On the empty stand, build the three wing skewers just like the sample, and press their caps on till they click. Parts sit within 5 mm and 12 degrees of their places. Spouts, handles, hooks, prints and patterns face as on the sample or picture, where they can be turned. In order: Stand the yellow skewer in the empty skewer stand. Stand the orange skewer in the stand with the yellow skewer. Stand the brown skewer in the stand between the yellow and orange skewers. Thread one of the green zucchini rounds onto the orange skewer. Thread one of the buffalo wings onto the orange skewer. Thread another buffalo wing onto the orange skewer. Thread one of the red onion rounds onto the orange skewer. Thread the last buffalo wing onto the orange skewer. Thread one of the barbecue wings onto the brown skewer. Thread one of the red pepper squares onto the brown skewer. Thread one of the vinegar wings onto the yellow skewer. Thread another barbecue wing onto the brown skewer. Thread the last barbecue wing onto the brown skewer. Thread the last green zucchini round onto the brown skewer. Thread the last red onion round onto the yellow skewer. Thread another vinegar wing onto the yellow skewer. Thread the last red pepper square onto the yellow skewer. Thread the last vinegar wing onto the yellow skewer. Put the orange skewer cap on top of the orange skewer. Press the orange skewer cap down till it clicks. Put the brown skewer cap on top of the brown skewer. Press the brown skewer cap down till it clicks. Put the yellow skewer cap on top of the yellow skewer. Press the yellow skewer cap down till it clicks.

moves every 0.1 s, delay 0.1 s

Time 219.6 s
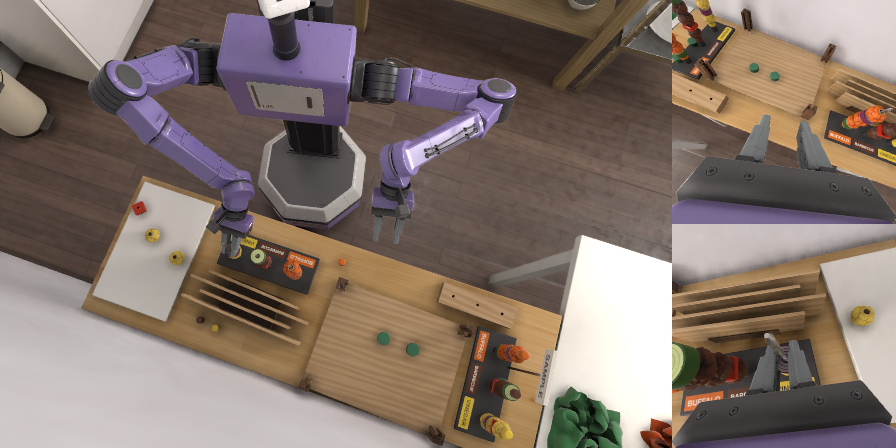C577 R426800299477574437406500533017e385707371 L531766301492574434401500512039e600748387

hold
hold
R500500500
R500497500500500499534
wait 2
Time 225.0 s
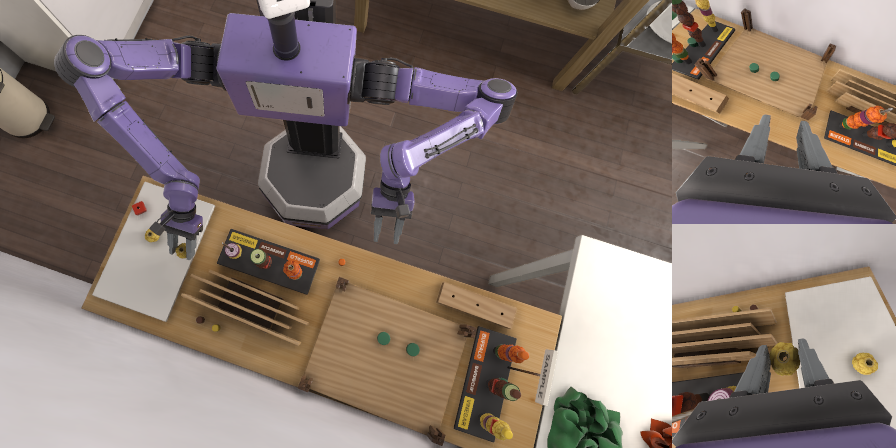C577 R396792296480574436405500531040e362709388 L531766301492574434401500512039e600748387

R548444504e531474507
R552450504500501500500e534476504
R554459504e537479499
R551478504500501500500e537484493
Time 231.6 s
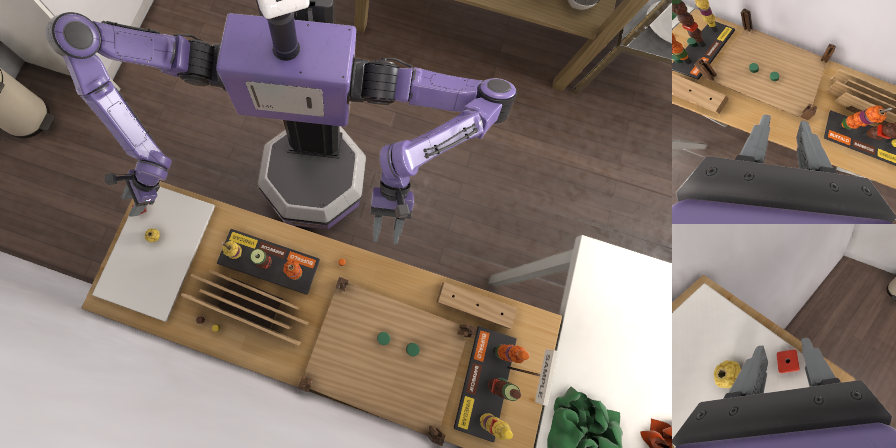C577 R346811335441574469454500589049e355709404 L531766301492574434401500512039e600748387

hold
hold
R500501500
R500509499e496507494
R501517499500500500497e493512488
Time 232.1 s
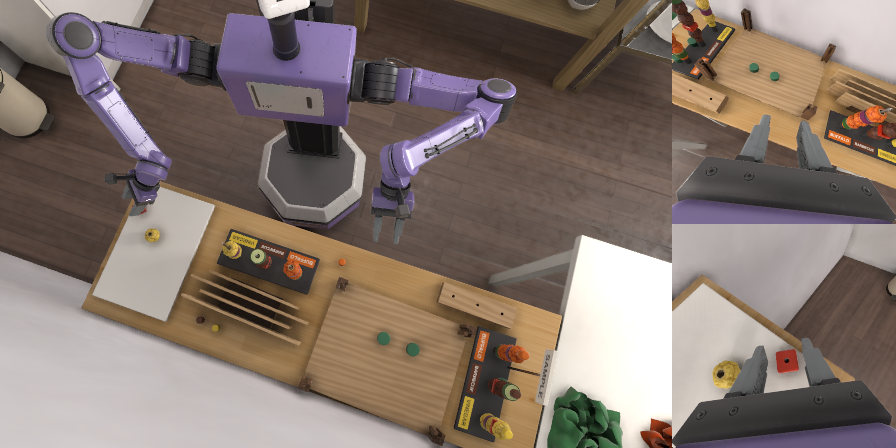C577 R346811335441574470455500589049e355709404 L531766301492574434401500512039e600748387

R501524499e492516484
R500525500e492517484
R500519500500500500497e495512488
hold
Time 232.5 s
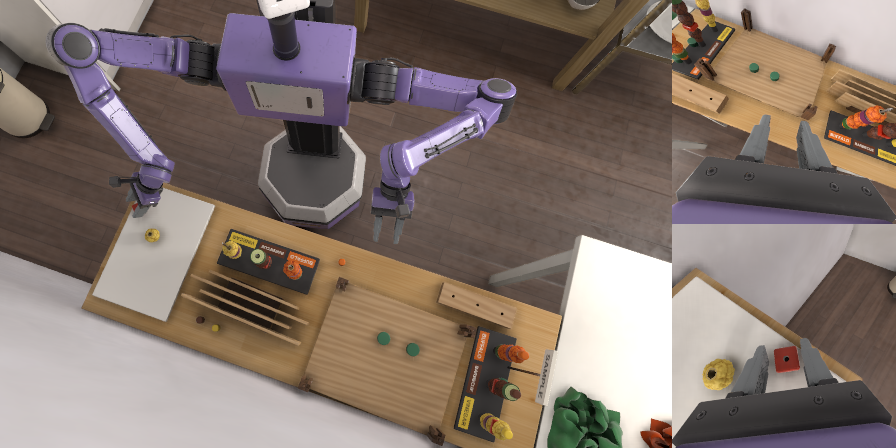C577 R347817335440574470455500589046e353713400 L531766301492574434401500512039e600748387

R500504501500500500497
R500500500
R500500500500500500497
hold
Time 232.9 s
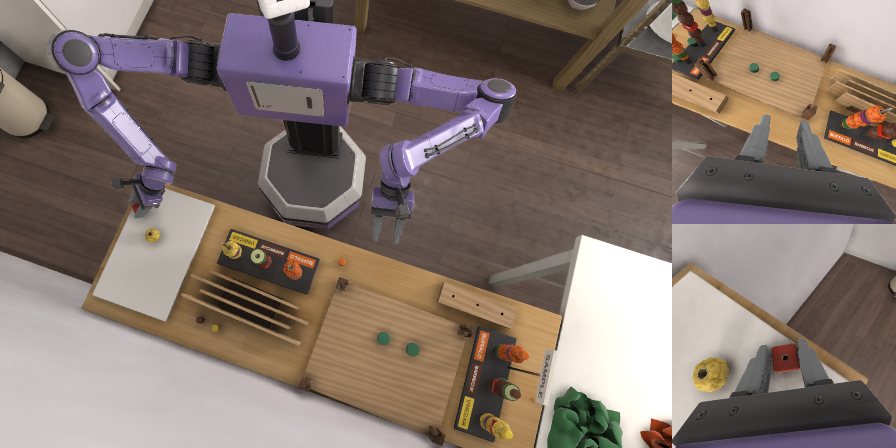C577 R347820335440574470455500589040e352715398 L531766301492574434401500512039e600748387

hold
R502486499500500500497
R505473498500499500500
R514463493500496500500e511479517
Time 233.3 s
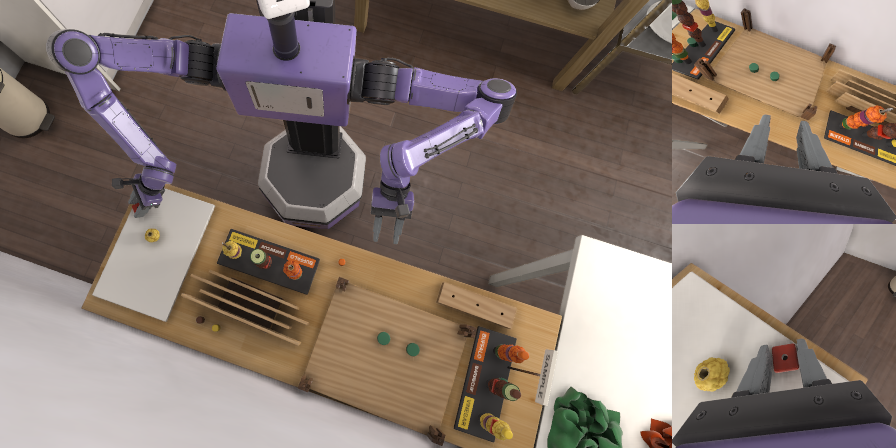C577 R347818335440574470455500589037e352714398 L531766301492574434401500512039e600748387

R525463489500492500500e511481515
R538463481500487500500e512484508
R549464476500484500500e515484503
R557462472500482500500e517484499
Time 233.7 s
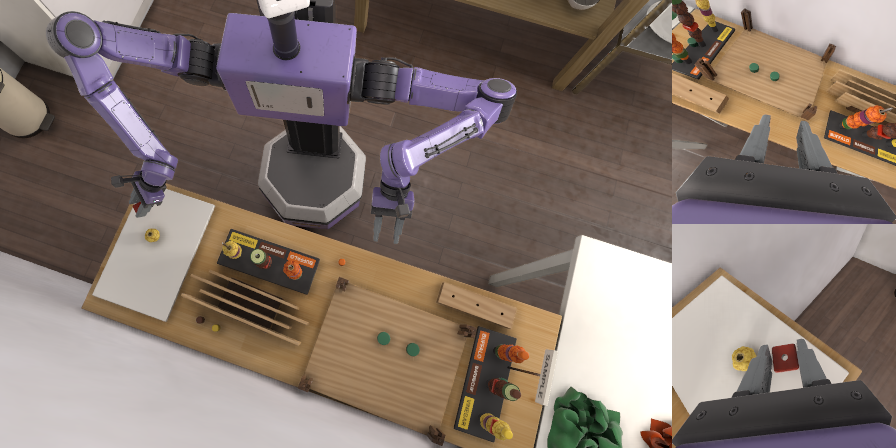C577 R355806331443574464447500585036e356708403 L531766301492574434401500512039e600748387

R561462471500481500500e518485497
R563461471500480500500e517486495
R563461471500480500500e517487494
R563461470500480500500e514490493
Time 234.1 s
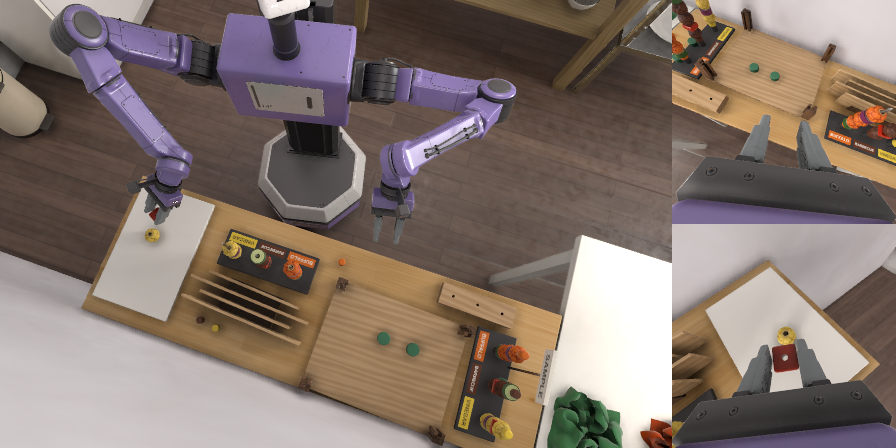C577 R374794322452574454431500572036e362703402 L531766301492574434401500512039e600748387

R563461470500480499500e504500489
R563461470500480499500e496509484
R562461471500480499500e497509482
R560462472500480499500e505504481
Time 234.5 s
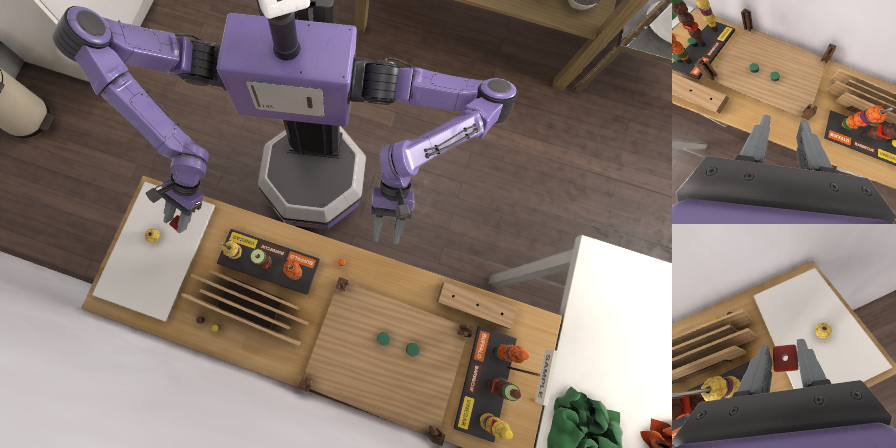C577 R394782313463575445417499555036e365701399 L531766301492574434401500512039e600748387

R559465473499480499500e513499482
R557473474499483499500e519496479
R553483476499487500500e523496476
R547496478500492500500
